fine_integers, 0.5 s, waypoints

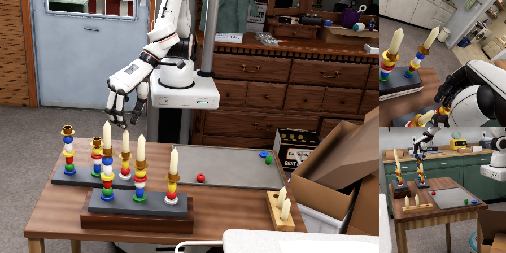R 655 -217 240, 3 -5 -100, 57 -82 5, 24, tips 20 44 177, 34 88 178, 8 89 178, -14 59 82, -31 58 74. Camera 1935 -219 874, -88 14 -45, 12 99 8
65488,-21691,23967,29480,9238,193,2355,2033,4368,17669,3379,8756,17787,849,8950,17801,-1416,5936,8190,-3093,5829,7433

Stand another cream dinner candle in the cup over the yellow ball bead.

68075,-14327,27749,28246,12767,121,2776,2089,4122,17670,3383,9084,17796,848,9167,17806,-1411,5803,9225,-3099,5674,8176
